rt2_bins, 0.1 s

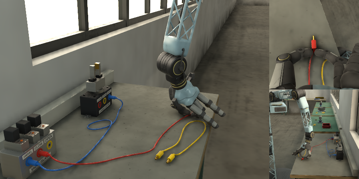R 271 -564 7, -37 -33 -87, -75 66 7, 4, tips 0 -16 158, 30 125 157, 0 11 161, -30 124 157. Camera 499 535 514, 1 -94 -34, -100 -1 0

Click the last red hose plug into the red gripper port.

0 128 128 128 128 128 128 253 128 128 128 128 128 128 128 128 128 128 128 128
